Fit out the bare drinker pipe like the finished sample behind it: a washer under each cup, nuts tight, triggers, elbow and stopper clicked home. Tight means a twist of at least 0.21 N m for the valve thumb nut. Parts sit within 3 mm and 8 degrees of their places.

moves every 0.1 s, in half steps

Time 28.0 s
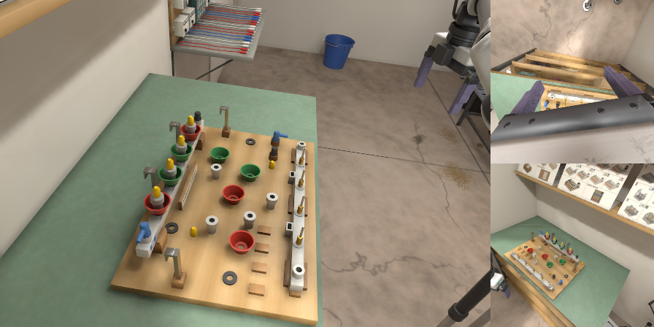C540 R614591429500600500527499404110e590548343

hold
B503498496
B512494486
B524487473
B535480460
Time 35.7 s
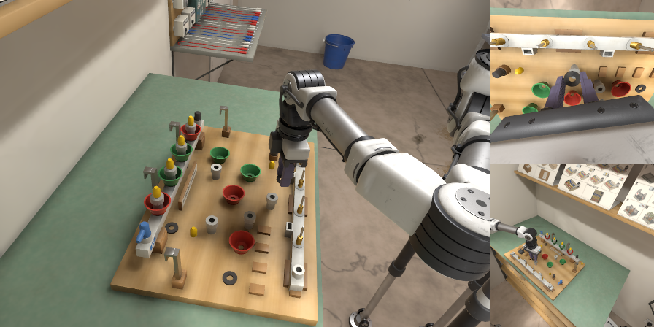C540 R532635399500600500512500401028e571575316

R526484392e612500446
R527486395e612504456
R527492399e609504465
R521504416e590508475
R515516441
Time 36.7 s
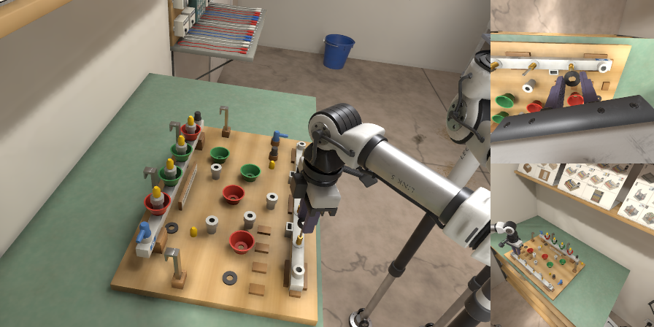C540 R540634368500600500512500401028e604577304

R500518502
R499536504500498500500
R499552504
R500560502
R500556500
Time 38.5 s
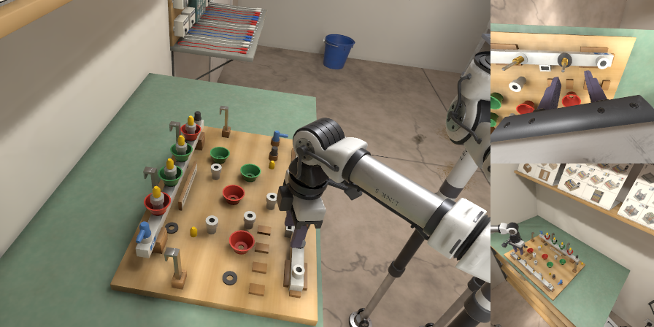C540 R532640365500600500513500401044e600580304

R406504450
R402516447
R404524449
R421532458500500500500
R443534471
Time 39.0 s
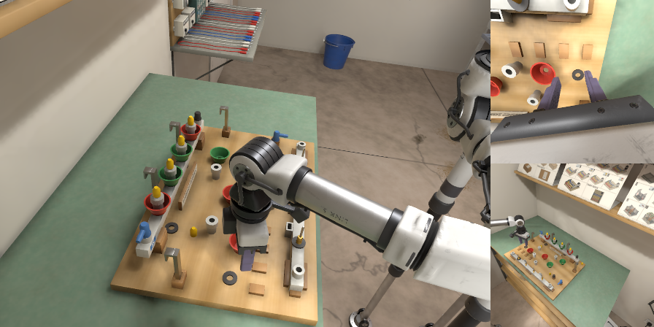C540 R508644352501600501513501401044e587582308

R470522484
hold
hold
R500500500
R498504500
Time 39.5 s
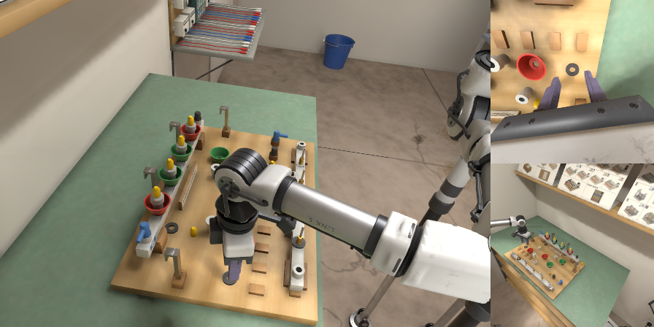C540 R504646350500600501512501401044e585583309

R498518500
R498534500
R500542500
R500540500
R500530502e502522500
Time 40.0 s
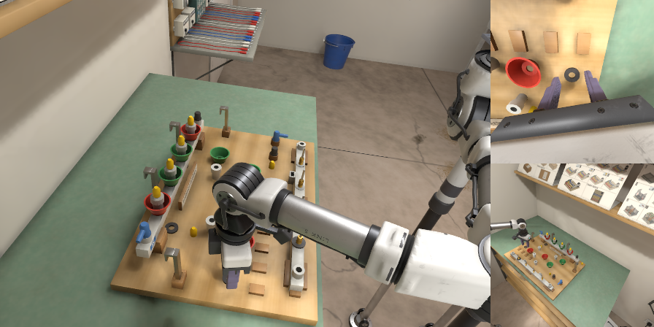C540 R504654350500600501513501401044e584587309

R500522502
R500510500
hold
hold
R500500500500500500474
hold
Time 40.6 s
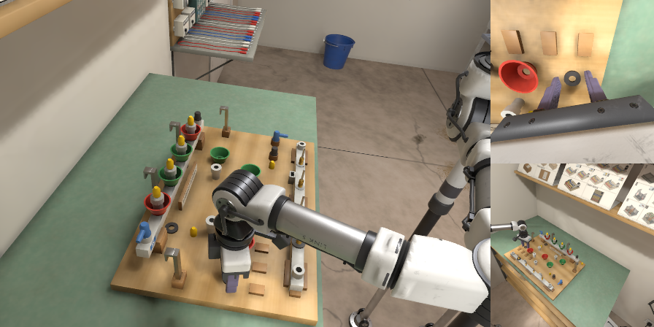C540 R504657350500600501513501401044e584589310

hold
hold
hold
hold
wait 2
R507472507
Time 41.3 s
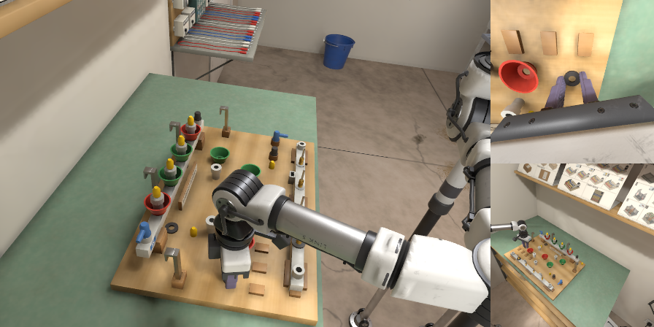C540 R504657350500600501513501401027e584589310

R516446516
R532436534
R548442552
R557454562
R562462566
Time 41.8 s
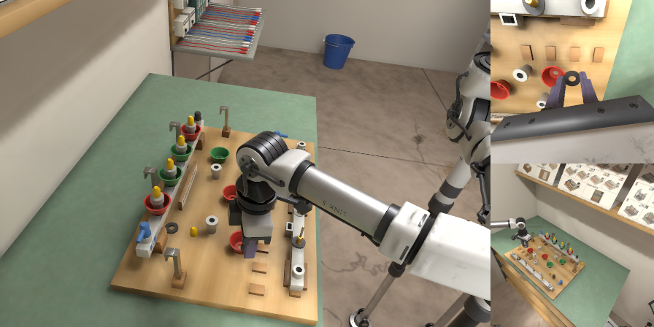C540 R513643360500600500513500401027e587582308

R564468569
R566470571e501492496
R566474571
R566476571
R566480571
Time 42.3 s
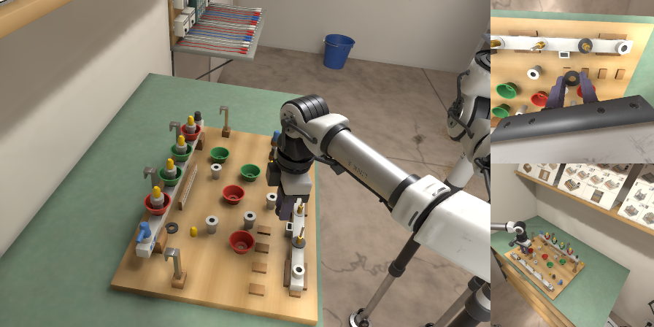C540 R531635379500600500513500401027e588578308

R562484568
R550496555
R535508539
R518510520
R505504507
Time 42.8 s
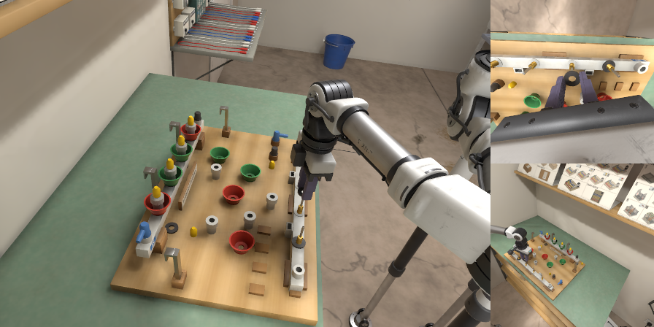C540 R543635391501600500512500401027e583577310

hold
hold
R500518500
R502538500
R502554500
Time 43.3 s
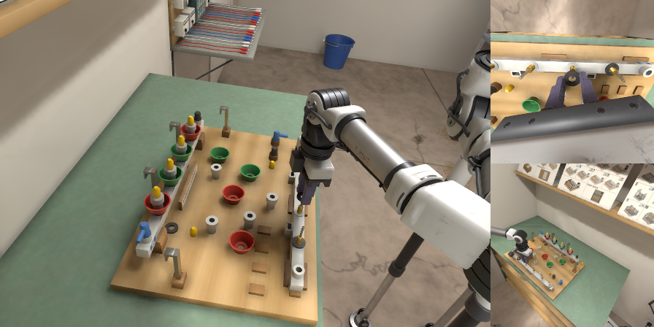C540 R543640391501600500512500401027e583579310

R500560498
R500554498
R500542500500500500512
R500522500
R500508500
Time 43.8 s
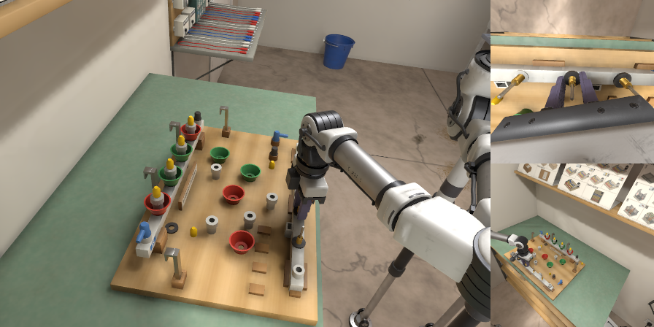C540 R543650391501600501513500401031e583584310

hold
hold
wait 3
R500468500
R498434500500500500511e500472498
R490418503500496500500
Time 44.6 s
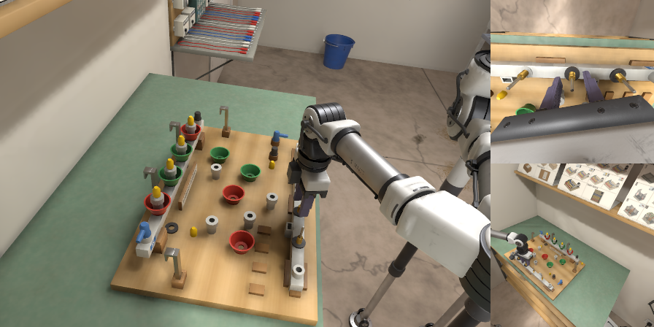C540 R543644391501600500512500401039e583581310

R475420507500488500500
R444432515500472500500
R418450524500458500500
R402466528500450500500
R397476529500448500500
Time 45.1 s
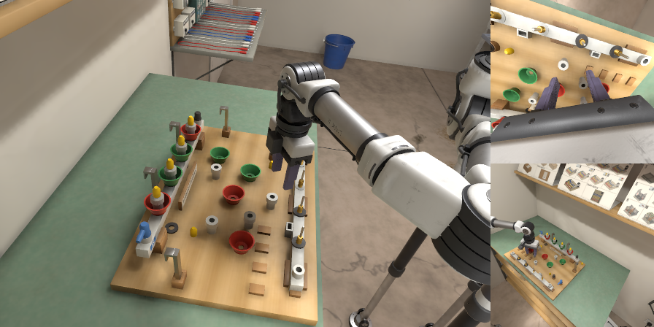C540 R527628396501600500540500408050e571572316

R397482529500448502500
R397486529500448502500
R396488529500448502500
R396488529500448500500
R396488529500446502500
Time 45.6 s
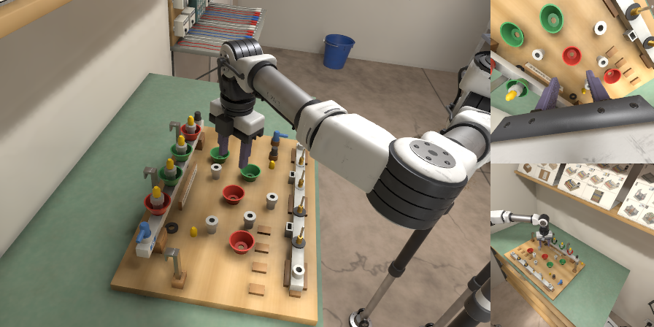C540 R499624404501600500578499437050e553568331

R396488529500446502500
R396492529500448502500
R397496529500450502500
R414506523500456502500
R437516516500468502500
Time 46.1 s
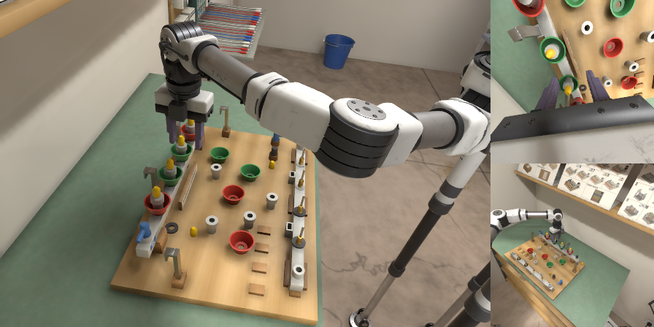C540 R473622411501600500598499478050e539567350

R465514508500482502500
hold
hold
hold
hold
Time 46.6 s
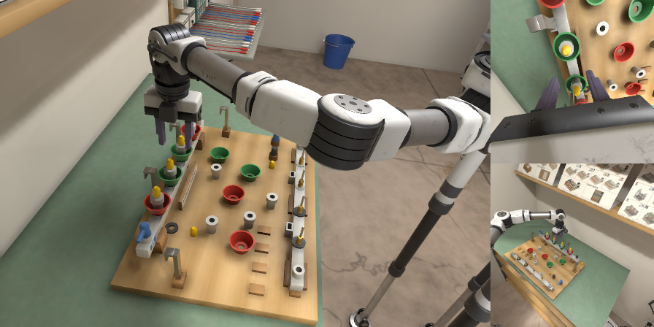C540 R469624413500600500599500486050e537568354

R500518500
R500536500
R498558500
R498570502
R500574502
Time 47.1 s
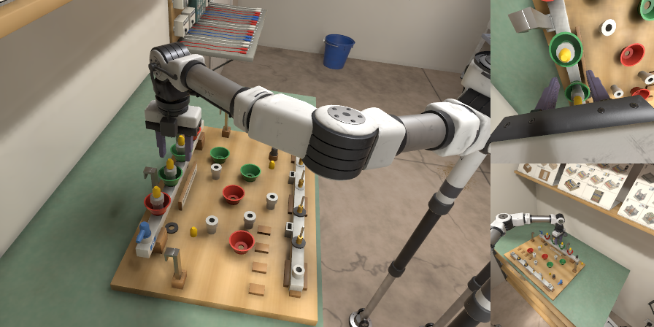C540 R468635413500600500599500486050e537574354

R502568500
R502548500
R500526500
R500510500
hold
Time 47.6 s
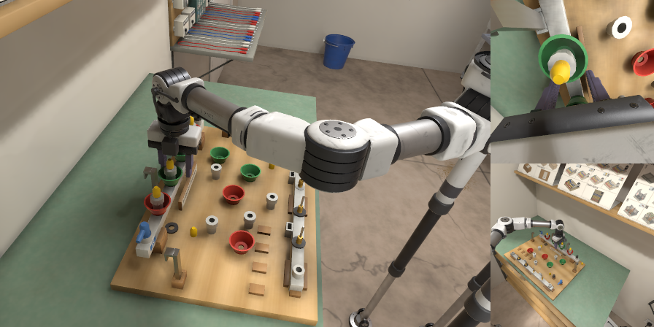C540 R469646413500600500599500486050e537579353

hold
R500500500500500500460
R500500500500500500460
R500500500500500500460
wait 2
R500500500500500500475
